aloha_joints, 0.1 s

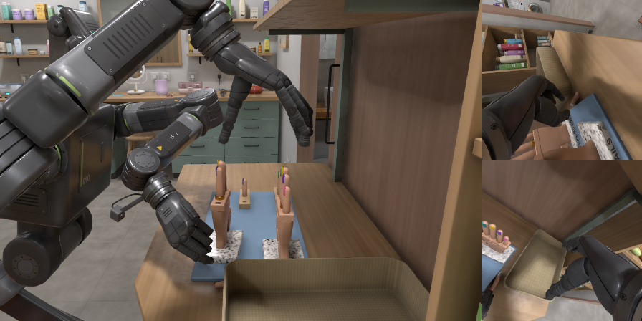R joints 126 57 -76 92 -95 96 -145, 523 -296 344, 1 -1 -100, 100 -1 1, 96, tips 15 -12 123, 21 106 124, 4 106 125, -13 107 122, -28 104 102. L joints 110 -12 -103 103 44 -74 36, 414 -179 69, 66 22 -72, -23 97 8, 11, tips 15 -28 124, 15 -65 125, 6 -43 75, -10 -40 66, -21 -39 60. Torso joints 184. Camera 513 -839 475, -4 95 -30, 100 4 -1
[1.921, -0.213, -1.796, 1.806, 0.763, -1.288, 0.628, 0.11, 0.015, -0.028, 0.124, 0.015, -0.065, 0.125, 0.006, -0.043, 0.075, -0.010, -0.040, 0.066, -0.021, -0.039, 0.060, 2.207, 0.998, -1.319, 1.608, -1.660, 1.673, -2.537, 1.00, 0.015, -0.012, 0.123, 0.021, 0.106, 0.124, 0.004, 0.106, 0.125, -0.013, 0.107, 0.122, -0.028, 0.104, 0.102, 0.184]

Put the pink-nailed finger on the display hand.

[1.811, -0.251, -1.804, 1.717, 0.644, -1.318, 0.531, 0.12, 0.015, -0.028, 0.124, 0.015, -0.065, 0.125, 0.006, -0.043, 0.075, -0.010, -0.040, 0.066, -0.021, -0.039, 0.060, 2.201, 1.000, -1.321, 1.612, -1.661, 1.669, -2.535, 1.00, 0.015, -0.012, 0.123, 0.021, 0.106, 0.124, 0.004, 0.106, 0.125, -0.013, 0.107, 0.122, -0.028, 0.104, 0.102, 0.186]
